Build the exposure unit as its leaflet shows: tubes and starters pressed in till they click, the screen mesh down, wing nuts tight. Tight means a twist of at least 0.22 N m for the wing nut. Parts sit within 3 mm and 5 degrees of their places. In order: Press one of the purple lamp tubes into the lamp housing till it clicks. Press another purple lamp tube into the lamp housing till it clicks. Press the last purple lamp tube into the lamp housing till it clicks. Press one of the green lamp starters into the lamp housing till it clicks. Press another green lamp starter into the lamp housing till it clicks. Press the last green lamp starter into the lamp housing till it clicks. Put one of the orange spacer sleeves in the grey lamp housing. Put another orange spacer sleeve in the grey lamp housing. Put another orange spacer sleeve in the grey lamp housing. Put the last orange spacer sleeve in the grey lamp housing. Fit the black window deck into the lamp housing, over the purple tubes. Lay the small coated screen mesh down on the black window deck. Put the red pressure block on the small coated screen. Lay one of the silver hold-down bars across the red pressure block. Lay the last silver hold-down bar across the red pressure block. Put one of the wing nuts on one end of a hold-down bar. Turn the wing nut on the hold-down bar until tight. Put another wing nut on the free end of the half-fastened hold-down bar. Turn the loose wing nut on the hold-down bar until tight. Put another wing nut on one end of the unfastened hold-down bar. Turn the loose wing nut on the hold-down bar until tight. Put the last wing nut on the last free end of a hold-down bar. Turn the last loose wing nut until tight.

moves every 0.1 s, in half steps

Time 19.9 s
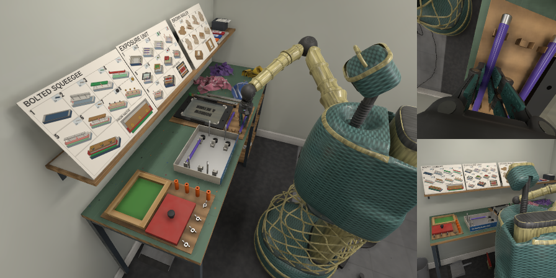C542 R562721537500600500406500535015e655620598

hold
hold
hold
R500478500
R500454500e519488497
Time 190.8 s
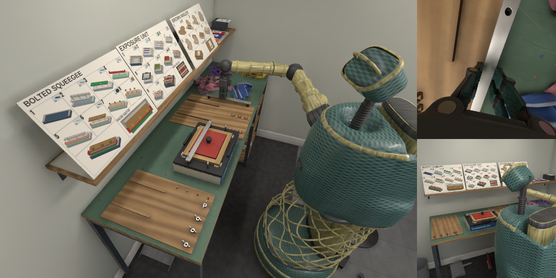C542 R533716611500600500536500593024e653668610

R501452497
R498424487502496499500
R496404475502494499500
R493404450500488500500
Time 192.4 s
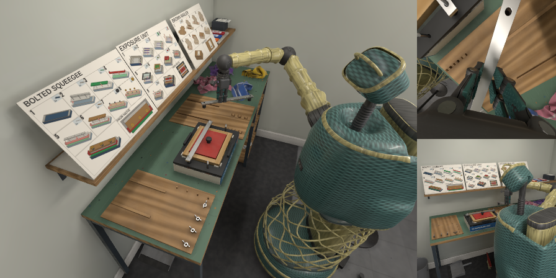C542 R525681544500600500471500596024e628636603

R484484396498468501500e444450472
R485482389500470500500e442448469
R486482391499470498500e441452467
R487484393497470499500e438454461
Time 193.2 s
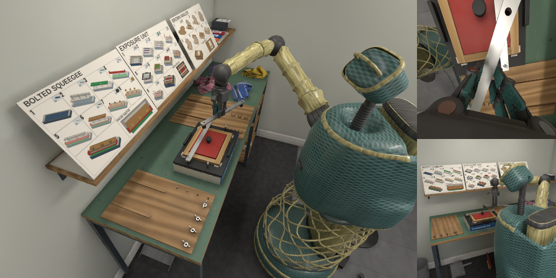C542 R518675499500600500431500572024e600615586

R485484394497470499500e433462442
R486486395497470499500e434464439
R485484394498470501500e434466435
R484486392498470501500e433472433
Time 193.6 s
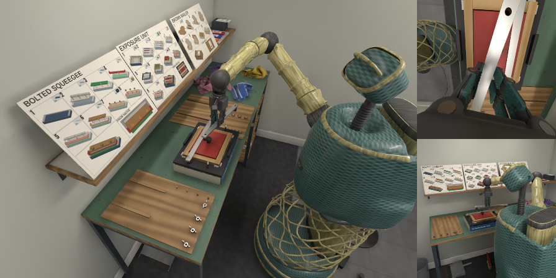C542 R515672476500600500416500554024e586606572

R486492395500470500500e435478432
R489512414500474500500
R492532435498482501500
R495536462498490501500
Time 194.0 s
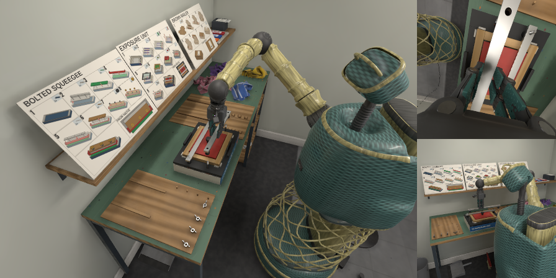C542 R513674457500600500407500538024e574603559

R496532484
R499522494500498500500e488514499
R501514497
R499510498
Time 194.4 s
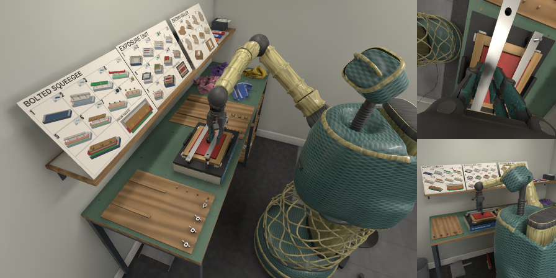C542 R512680455500600500407500535024e571606558

R499506498
R501504497
R502502499
hold
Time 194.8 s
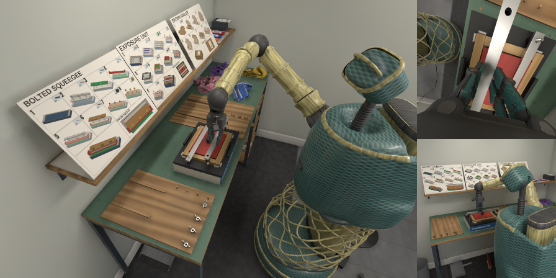C542 R512681455500600500406500535024e570606558

hold
hold
R499508503
R500516504
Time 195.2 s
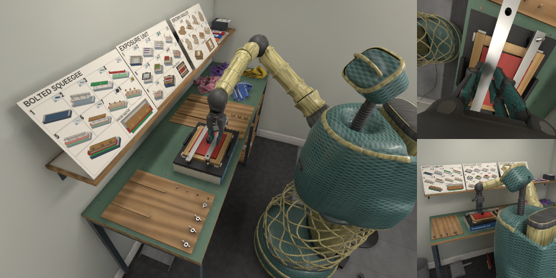C542 R512683455500600500406500535024e570606558

R501520502
R500518500
R502518499
R500524500
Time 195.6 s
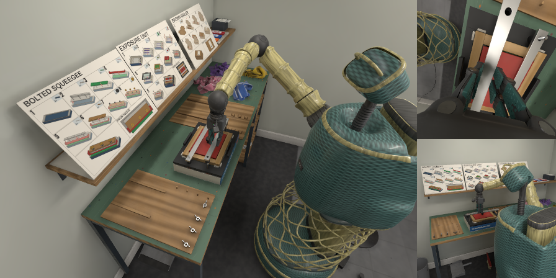C542 R512684455499600500407499536024e570606558

R500526500
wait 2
R500514500
R500506500
R498504496
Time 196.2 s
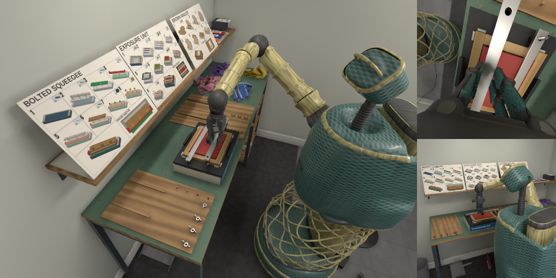C542 R512684455500600500407500536024e570606558

R499504494e492506497
hold
hold
R500506500
R500508500
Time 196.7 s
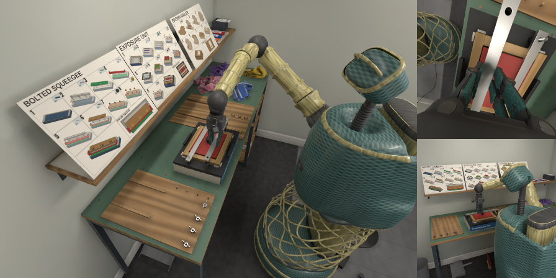C542 R512684455500600500407500536024e569607558

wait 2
R501506502
R502504504
R503504505
R504502507
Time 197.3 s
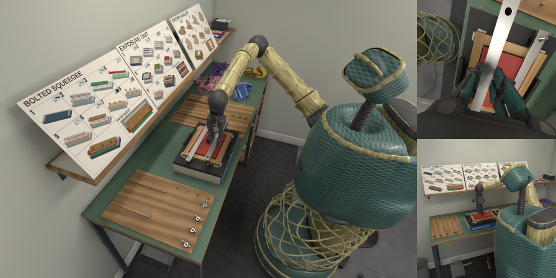C542 R512684455500600500406500535024e570607559

hold
hold
R499502498
R499502498
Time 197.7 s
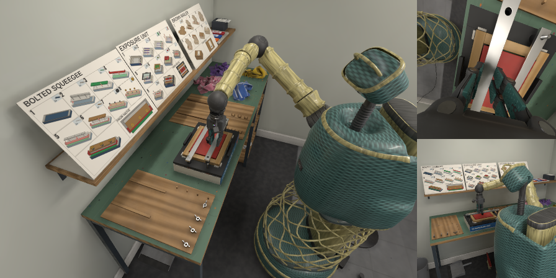C542 R512685456500600500407500536024e570607559

hold
hold
hold
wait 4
R499516498
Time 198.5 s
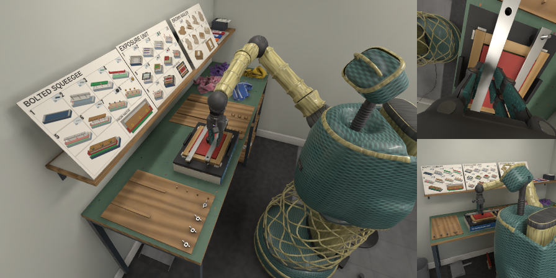C542 R512686456500600500407500536024e570607559

R499534498
R499544498e486520503
R501544497
R501538497
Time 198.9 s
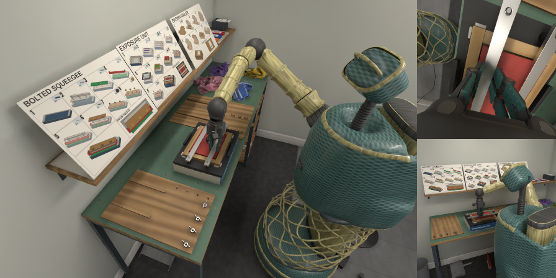C542 R512695456500600500407500536024e567611559

R501522497
R501508497
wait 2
R500504500
R501504502
hold
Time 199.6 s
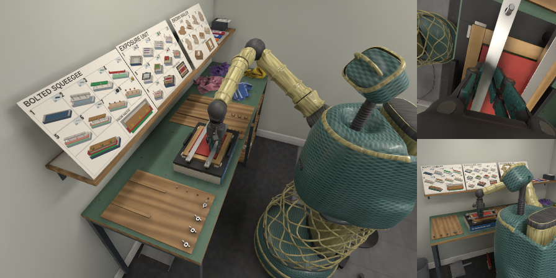C542 R512697456500600500407500536024e567611559

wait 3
R500504500
hold
hold
R500502500
R500500500499500498510
R500498500499500498508
hold
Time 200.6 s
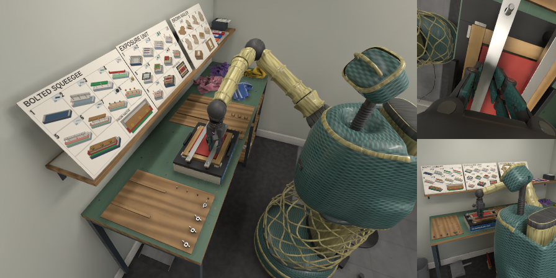C542 R512697456501600500407501536033e567612559

hold
hold
hold
R500478500
R499454498e511484499
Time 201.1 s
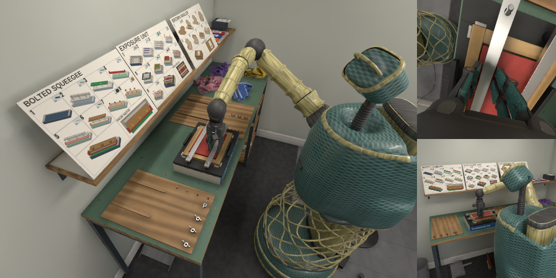C542 R512696456501600499407501536032e567611559

R498430483e507474487
R493420463501500502496e498464470
R487442433e476466443
R482474406e456474421
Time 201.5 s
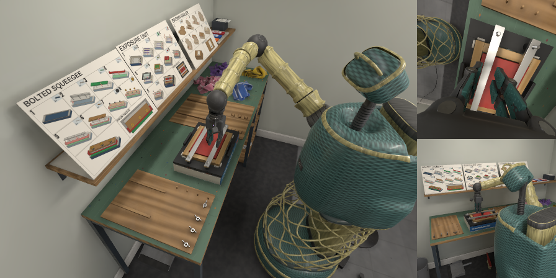C542 R511680448500600500407500536028e566604553

R479498394e446482410
R481506395500502500500e446488409
R482510397e450492409
R481512395e454496407
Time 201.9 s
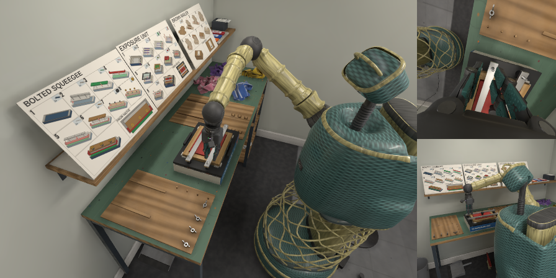C542 R506680425500600500407500537028e555601532

R481512394498502501500e455500406
R481512395e459504404
R481524400e460510406
R481538404e462518410
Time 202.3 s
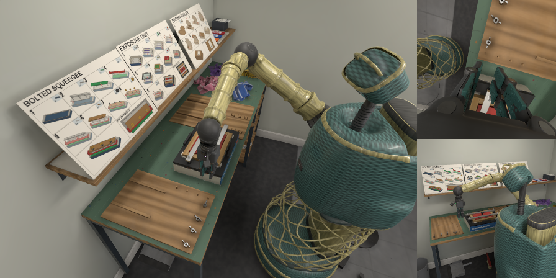C542 R502684402501600500407501537028e545602511

R485560420e464528424
R489582443e466538441
R494586470498502501500e473538464
R498578487e479534484
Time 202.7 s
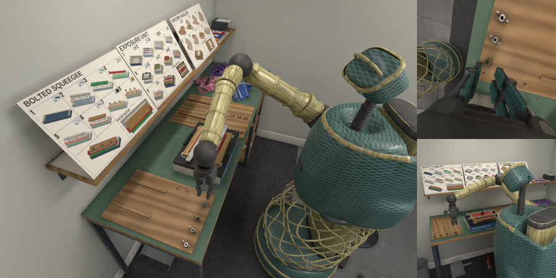C542 R499700389501600500407501538028e538609497

R501558497e486526494
R500542500e490518498
R500526500e493514499
R500516500
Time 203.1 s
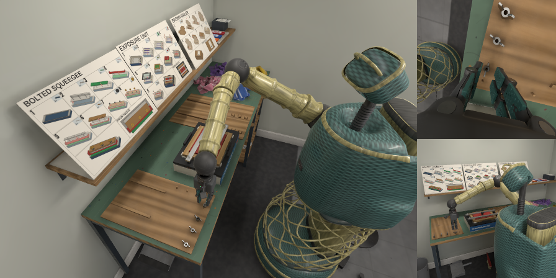C542 R499709388500600500408500538028e536613496

R501512502
R500508500
R500506500
hold
